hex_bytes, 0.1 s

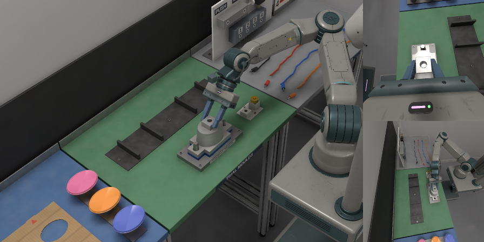R 25 1188 1241, -43 76 -48, -74 0 67, 39. Base. Camera 1307, -4 69 72, 100 6 0

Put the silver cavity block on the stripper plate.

800800800800800800BD3800800800
